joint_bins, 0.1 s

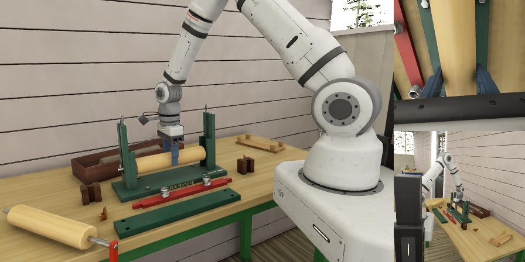R joints 47 37 110 0 32 -69, 402 -372 80, 1 0 -100, 36 -93 1, 51. Torso joints 511. Base. Camera 449 494 390, -15 -96 -24, -99 16 -2

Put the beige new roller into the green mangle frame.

128 129 127 128 127 128 93 128 128 128 128
